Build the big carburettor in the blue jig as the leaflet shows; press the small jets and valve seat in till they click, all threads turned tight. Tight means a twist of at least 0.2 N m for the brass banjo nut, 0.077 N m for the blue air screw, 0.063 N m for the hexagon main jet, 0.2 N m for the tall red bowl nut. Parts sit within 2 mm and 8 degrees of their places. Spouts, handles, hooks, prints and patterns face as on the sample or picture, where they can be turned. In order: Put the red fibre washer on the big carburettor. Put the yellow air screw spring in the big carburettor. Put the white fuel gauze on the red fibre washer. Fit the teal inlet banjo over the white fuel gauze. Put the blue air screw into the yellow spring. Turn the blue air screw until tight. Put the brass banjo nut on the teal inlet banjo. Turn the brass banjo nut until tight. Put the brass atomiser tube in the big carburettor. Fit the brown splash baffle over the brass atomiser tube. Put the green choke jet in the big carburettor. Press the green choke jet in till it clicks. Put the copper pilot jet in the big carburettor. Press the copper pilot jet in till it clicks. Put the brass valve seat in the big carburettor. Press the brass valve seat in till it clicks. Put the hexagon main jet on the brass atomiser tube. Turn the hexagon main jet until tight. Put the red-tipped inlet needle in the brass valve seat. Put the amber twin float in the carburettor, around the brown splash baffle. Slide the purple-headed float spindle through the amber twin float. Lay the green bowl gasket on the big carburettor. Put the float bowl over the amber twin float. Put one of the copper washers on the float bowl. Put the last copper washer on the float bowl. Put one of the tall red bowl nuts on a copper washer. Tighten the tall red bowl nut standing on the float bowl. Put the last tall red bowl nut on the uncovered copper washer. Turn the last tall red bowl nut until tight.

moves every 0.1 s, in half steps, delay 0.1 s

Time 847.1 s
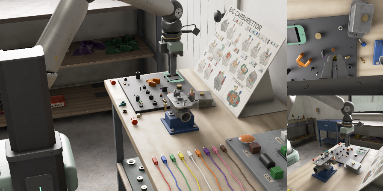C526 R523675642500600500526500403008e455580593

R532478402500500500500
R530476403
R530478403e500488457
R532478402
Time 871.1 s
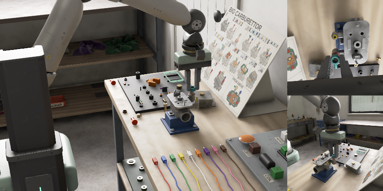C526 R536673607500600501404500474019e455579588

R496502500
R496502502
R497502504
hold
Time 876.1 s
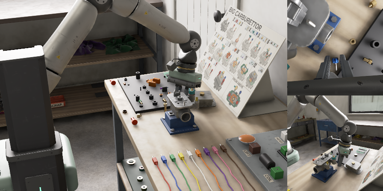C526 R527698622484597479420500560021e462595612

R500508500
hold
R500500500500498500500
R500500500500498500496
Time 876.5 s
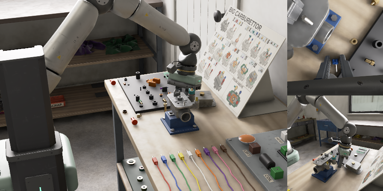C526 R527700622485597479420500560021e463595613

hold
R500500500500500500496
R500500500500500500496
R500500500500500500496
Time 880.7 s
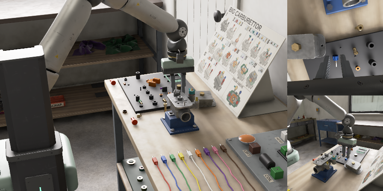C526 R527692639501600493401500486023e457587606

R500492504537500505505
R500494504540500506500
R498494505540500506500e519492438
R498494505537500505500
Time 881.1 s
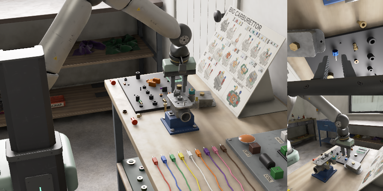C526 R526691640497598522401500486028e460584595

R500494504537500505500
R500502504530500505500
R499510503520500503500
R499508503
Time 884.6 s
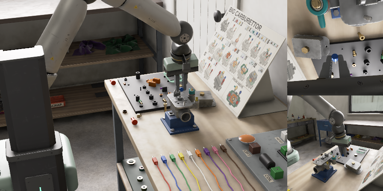C526 R529684632502598518403506478013e456580591

R511466460464494487500
R512466459464492487500e481494515
R512466458464492487500e483494511
R512466458464494487500
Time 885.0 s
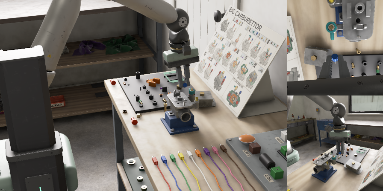C526 R532675621512599488405508470013e450578595

R511466460464494487500
R511466460464492487500
R512466458464492487500
R512466458464494487500
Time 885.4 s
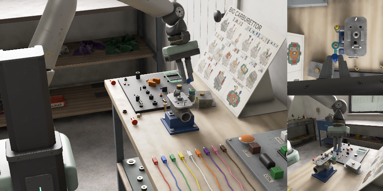C526 R534669613521592466407508463013e447578598

R512466458464494487500
R511468456464494487500
R511474453465494489500
R512492455465492489500
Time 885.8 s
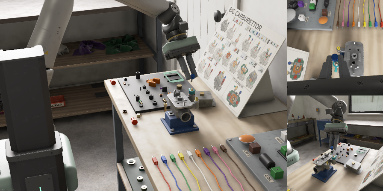C526 R536661604531577444410506457013e444578601

R512508458464492487500
R507524471468494487500e510520531
R503534485474494489500
R501532493483496493500
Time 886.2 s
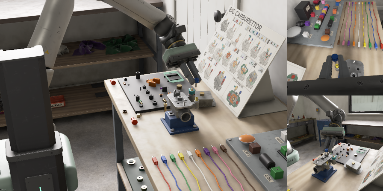C526 R538662595541557429413502451013e444581607

R500522500492498498500
R500512500
hold
hold
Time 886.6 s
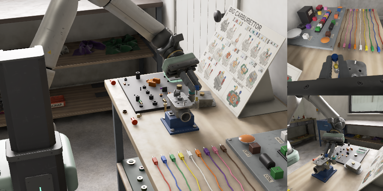C526 R539667594544550425414500449013e446584611

R500506500
R500510500
R500510500
R500506500
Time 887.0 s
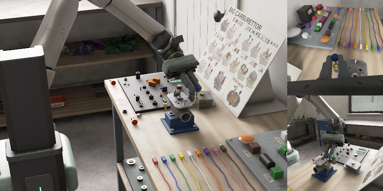C526 R539669594544550425414500450013e446584612

R500504500
R500504500
R500504500
R500504500
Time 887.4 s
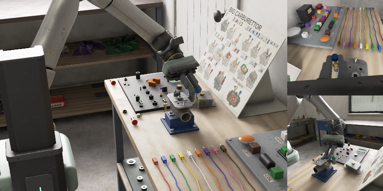C526 R539670594544550425414500450013e446585612

R500506500
hold
R500502500
hold
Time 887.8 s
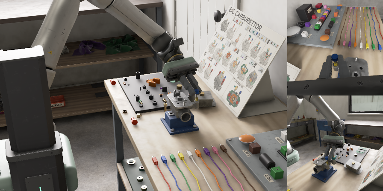C526 R539671594544550425414500450013e447585613

hold
R500506500
R500512500
R500512500
R500510500
R500510500
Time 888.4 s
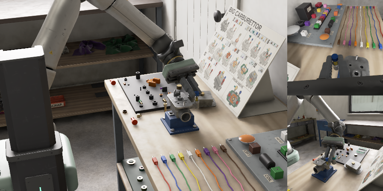C526 R539673594544550425414500450013e447586614

hold
R500502500
R500500500500500500510
R500500500500500500509
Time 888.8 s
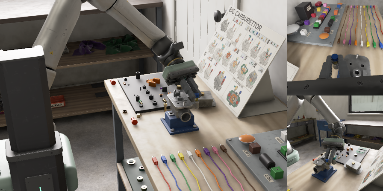C526 R539674594544550425414500450013e448587614

R500498500
hold
hold
hold
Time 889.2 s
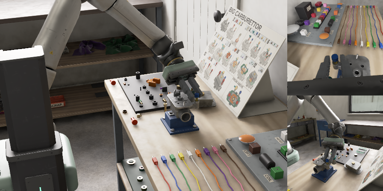C526 R539674594544550425414500450022e448587614

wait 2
R500494500504500503500
R500488500510500506500
R499492498520500512500
R500498500526500515500
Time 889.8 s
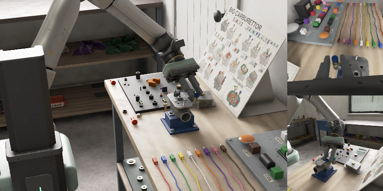C526 R539672594542555428414500450022e447585612

R502498499530502518500
R501500502532500517500
R500500500532500517500
R498498501530500518500
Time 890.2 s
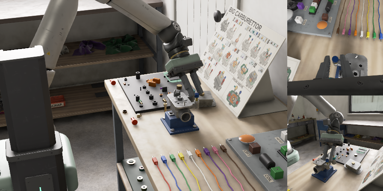C526 R539672594533575443414500450022e448580602

R500500500530500518500
R500500500530500518500
R500500500533500519500
R498500501533500519500
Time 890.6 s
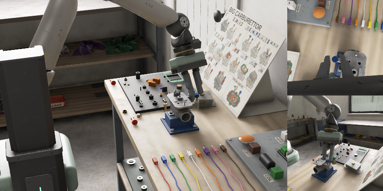C526 R539672594522590462414500450022e449578593

R500500500530500518500
R500500500530500518500
R500502500530500518500
R500502500529500516500
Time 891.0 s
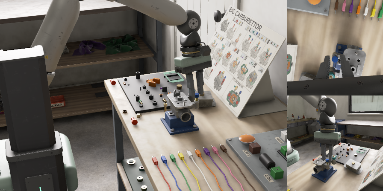C526 R539672594509598484414500450022e452577586

R500504500523500513500e521504471
R500506500516500509500
R500506500
R501502502503500501500
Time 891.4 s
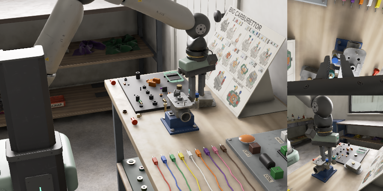C526 R539673594500600500414500450022e457578580

hold
R500500500
R500500500500492500500
R500500500500454500500
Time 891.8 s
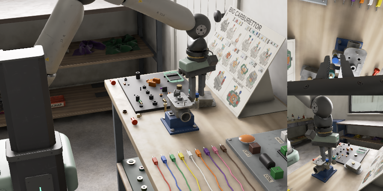C526 R539673595500600500415500447022e457578580

R499500498500414500500
R499500498500394500500
R500500500500390500500
R500500500500392500500
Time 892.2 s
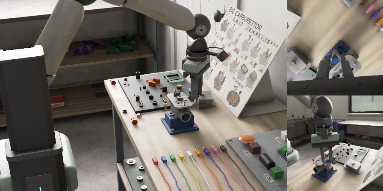C526 R538673594500600500462500407022e457578577

R500500500500392500500e505502475
R500500500500390500500
R500500500500390500500
R500500500500390500500
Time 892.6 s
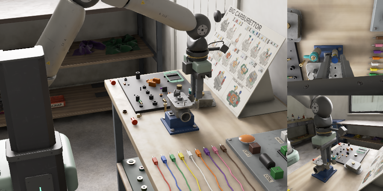C526 R539673594500600500543500410022e458578573

R500500500500390500500
R500500500500392500500e507502474
R500500500500392500500
R501502497500390500500
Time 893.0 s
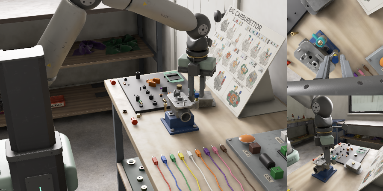C526 R538673595500600500596500471022e460579568

R501502502500390500500
R498500501500392500500
R500498500502392499500e506506472
R500500500502390499500
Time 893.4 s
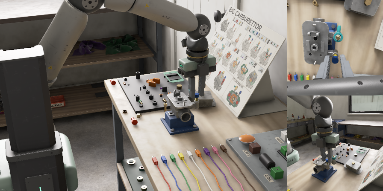C526 R538673594500600500586500551022e461580564

R502500499500390500500
R500500500500392500500
R500500500500400500500e509508470
R500500500500436500500
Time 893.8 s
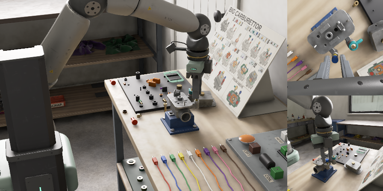C526 R539673594500600500521500598022e463581558

hold
hold
hold
R500502500500502500493
R500500500500512500500
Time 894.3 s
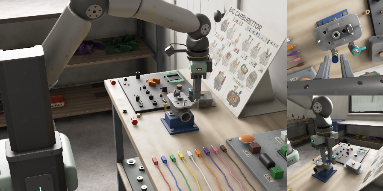C526 R539673594500600500502500600022e464582555

R500500500500548500494
R500500500500584500500
R500500500500600500500
R500500500500604500500
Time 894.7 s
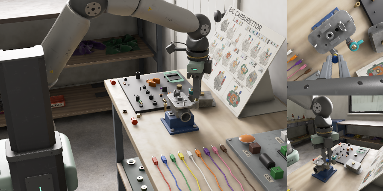C526 R539673594500600500536500593013e463581558

R500500500500604500495
R500500500500604500500e492496520
R500500500500602500500
R500500500500602500500
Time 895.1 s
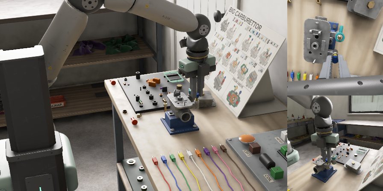C526 R539673594500600500592500540013e461580563

R500500500500604500500
R500500500498604501500
R500500500498604501500e498498517
R500502500500604500500
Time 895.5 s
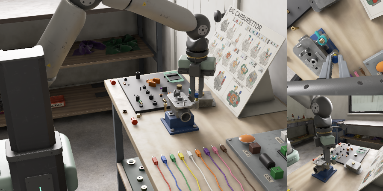C526 R538673594500600500593500463013e459579569

R500502500500604500500
R500502500500602500500
R500502500500602500500
R500502500500604500500
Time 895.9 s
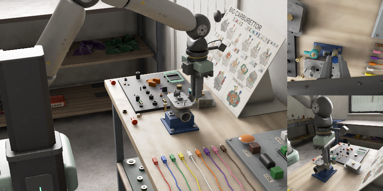C526 R538673594500600500540500408013e458578573

R500502500500604500500e497500515
R500502500500604500500
R500502500500604500500
R500502500500604500500
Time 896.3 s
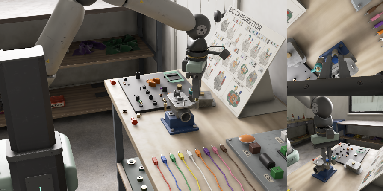C526 R538673594500600500463500407013e458578577

R500500500500604500500
R500500500500604500500e498502513
R500500500500604500500
R500500500500604500500
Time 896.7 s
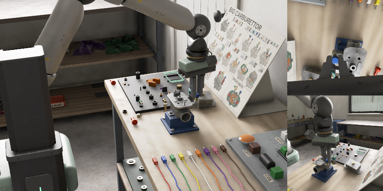C526 R538673595500600500408500461013e457578581

R500500500500604500500
R500500500500602500500
R500500500500602500500
R500500500500596500500e499502514
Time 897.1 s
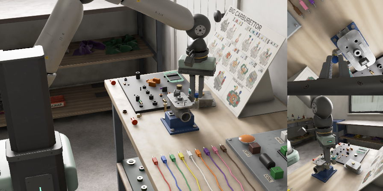C526 R539673595500600500408500538013e456579586

R500500500500560500500
R500500500500522500500
hold
hold
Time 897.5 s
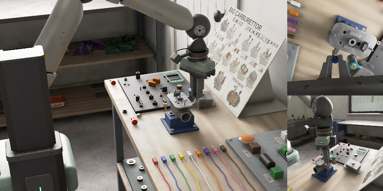C526 R539673595500600500435500576013e455579588

R500500500500494500510
R500500500500482500509
R500500500500448500500
R499500498500410500500
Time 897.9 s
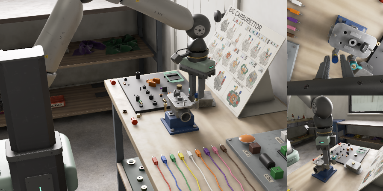C526 R539673595500600500430500572022e456579588

R499500498500392500500
R500500500500390500500
R501500502500390500500
R500500500500390500500e507498474
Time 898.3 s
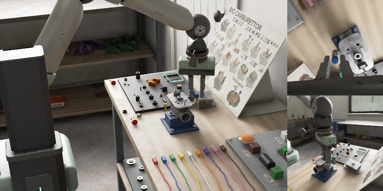C526 R538674594500600500400500505022e456579584

R500500500500390500500
R500500500500392500500
R501500502500390500500
R500500500500390500500
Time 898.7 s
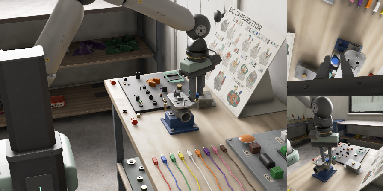C526 R538674595500600500437500422022e457578578

R499500498500390500500
R500500500500390500500e507500474
R500500500500390500500
R502500499500390500500
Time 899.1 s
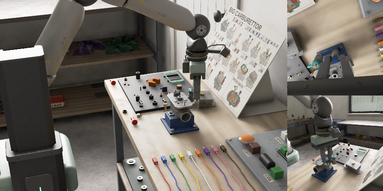C526 R538673595500600500505500400022e458578574

R500500500500390500500
R500500500500390500500
R500500500500390500500
R500500500500392500500e507504474
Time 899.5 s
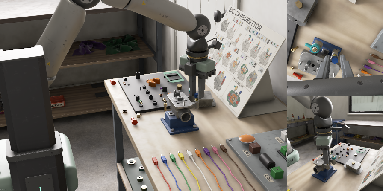C526 R539673594500600500578500437022e459579570

R500500500500390500500
R500500500500390500500
R498500501500390500500
R500500500500390500500e506506472
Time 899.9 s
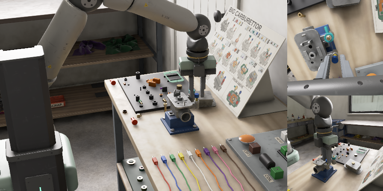C526 R539673595500600500599500515022e461579565

R500500500500390500500
R502500499500390500500
R500500500500390500500
R500500500500392500500e508508468
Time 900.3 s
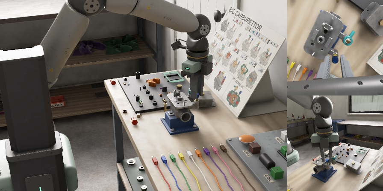C526 R539673594500600500554500584022e462581560

R500502500502390499500
R500502500502398499500
R500500500500436500500
hold
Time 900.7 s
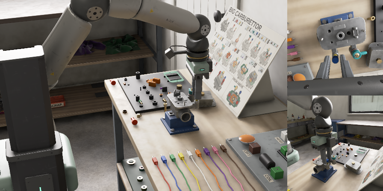C526 R539674594500600500477500597022e464583553

R500500500
hold
R500500500500500500493
R500500500500502500500
